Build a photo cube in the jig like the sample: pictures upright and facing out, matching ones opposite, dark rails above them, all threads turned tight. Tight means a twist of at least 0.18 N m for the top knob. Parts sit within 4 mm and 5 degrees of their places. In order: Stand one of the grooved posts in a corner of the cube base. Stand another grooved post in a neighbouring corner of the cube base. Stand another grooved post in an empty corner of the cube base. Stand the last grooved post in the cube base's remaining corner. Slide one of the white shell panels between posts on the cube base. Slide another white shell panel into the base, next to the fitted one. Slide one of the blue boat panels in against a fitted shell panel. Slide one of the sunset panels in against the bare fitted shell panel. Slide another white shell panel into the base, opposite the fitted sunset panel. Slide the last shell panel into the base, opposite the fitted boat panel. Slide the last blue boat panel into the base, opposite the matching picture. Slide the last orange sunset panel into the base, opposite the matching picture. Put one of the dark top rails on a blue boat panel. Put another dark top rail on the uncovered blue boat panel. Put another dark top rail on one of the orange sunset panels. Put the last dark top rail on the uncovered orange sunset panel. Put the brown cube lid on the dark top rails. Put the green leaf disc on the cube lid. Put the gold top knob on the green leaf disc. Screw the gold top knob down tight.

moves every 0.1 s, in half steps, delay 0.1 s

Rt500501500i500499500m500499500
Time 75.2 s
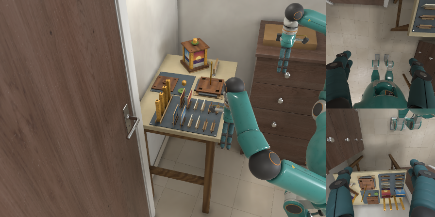C541 R626690544500600500469500405126t500425646i512574647m488574647e691668547 L555721463500600500531500595126t500575645i512426647m488426647e567682393

Rt500509500i500491500m500491500 L501500484
Rt500512500i500488500m500488500 L502500458
Rt500511500i500489500m500489500 L501500429
Rt500508499i500490499m500490499 L503500409
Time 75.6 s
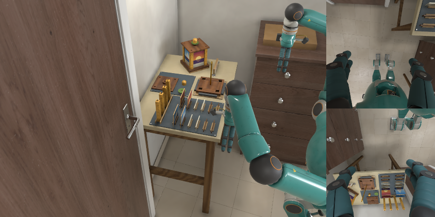C541 R626690544500600500469500405109t500436646i512562647m488562647e691668547 L555721455500600500531500595126t500575645i512426647m488426647e567683384

Rt500507500i500489500m500489500 L503500399
Rt500506500i500489500m500489500 L504500395e518510404
Rt500506500i500488500m500488500 L504500395e524512405
Rt500507500i500489500m500489500 L503500397e527518409
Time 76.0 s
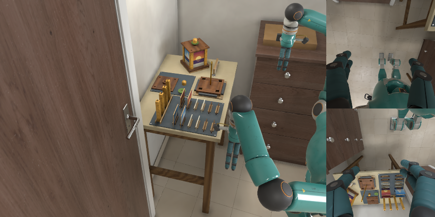C541 R626690544500600500469500405092t500443646i512552647m488552647e691668547 L555721436500600500531500595126t500575645i512426647m488426647e569685369

Rt500508500i500489500m500489500 L503500397e530522414
Rt500508500i500488500m500488500 L503500397e536524417
Rt500508500i500488500m500488500 L503500397
Rt500509500i500488500m500488500 L504500395
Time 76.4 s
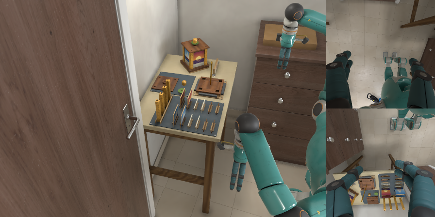C541 R626690544500600500469500405067t500453646i512536647m488536647e691668547 L556721411500600500531500595126t500575645i512426647m488426647e578691345

Rt500509500i500488500m500488500 L504500395
Rt500509500i500493500m500493500 L503500399
Rt500512500i500494500m500494500 L503500411e549520446
Rt500512500i500496500m500496500 L503500431e546506460
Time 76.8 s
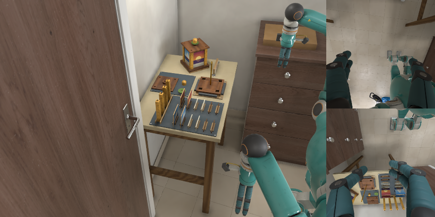C541 R626690544500600500469500405045t500464646i512526647m488526647e691668547 L557721389500600500531500595126t500575645i512426647m488426647e588697331

Rt500512500 L502500458500500500500e531502475
Rt500504499i500495499m500495499 Le514500490
Rt500510496i500490497m500490497
Rt500503500i500500499m500500499
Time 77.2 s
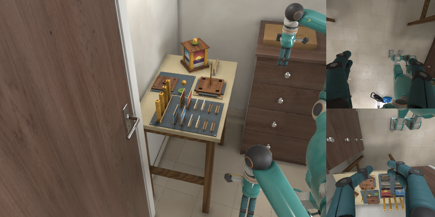C541 R626690544500600500469500405031t500473645i512522646m488522646e691668547 L557721384500600501531500595126t500575645i512426647m488426647e592698328

Ri500503501m500503501
R500496500 L500496498
R502488500e502488498 L500488498e502488500
R502478498i500501500m500501500e505476497 L502476500e504476501
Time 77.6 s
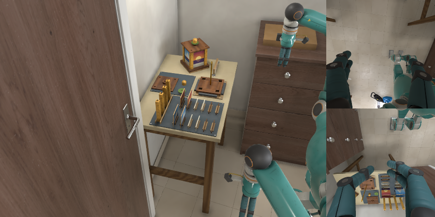C541 R626689544500600500469500405029t500476646i512523647m488523647e691668547 L557720384500600500531500595126t500575645i512426647m488426647e592697328

R502468498e505464497 L502466500e504464501
R500458500e503458496 L500458500e504460501
R500448500500500502500e501454494 L500448500500500502500e502454502
R500448500e500454492 L500448500e501454504
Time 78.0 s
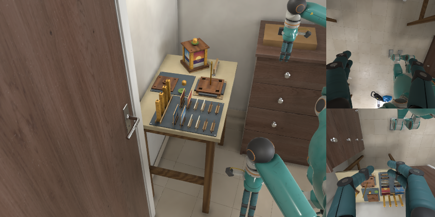C541 R626681544500600500469500405030t500476646i512523647m488523647e691661546 L557712384500600500531500595126t500575645i512426647m488426647e593690328

R502450500e500454492 L500450500e504454503
R502454500e501456494 L500454500e504456503
R500460500e503458496 L502460500e504460501
R500460500e503458496 L502460500e504460501
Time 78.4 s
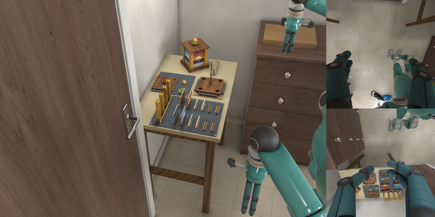C541 R627669544499600500469499405030t500476646i512523647m488523647e692649544 L558700384499600500531500595126t500575645i512426647m488426647e594678329

R500456498e503456494 L500456500e504456501
R502456498502500500500e505454497 L500456500e504458501
R502458500e507454497 L500456500e504458499
R500456500e505452495 L500456500e504456499
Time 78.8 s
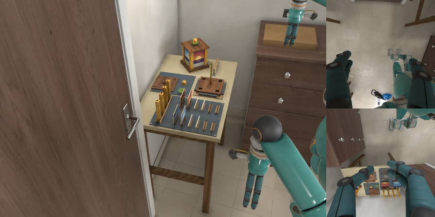C541 R627661544499600500469500405030t500476646i512523647m488523647e692641543 L558692384499600500531500595126t500575645i512426647m488426647e594671329

R500454500500500502500e505450493 L502454500500500502500e504456499
R502452498e507450493 L502452498e506454499
R502456498e507450493 L500454498e506456499
R500456498e507448493 L500456500e506456501
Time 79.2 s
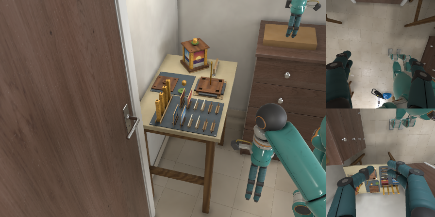C541 R627651544498600500469500405030t500476646i512523647m488523647e693631542 L558682384498600500531500595126t500575645i512426647m488426647e595661329

R500460500e507448493 L500460500e508454500
R500458500e507448495 L500458500e510454500
R500460500e505448495 L500460500e508454501
R496466501500500500500e503450494 L498468502e510458502
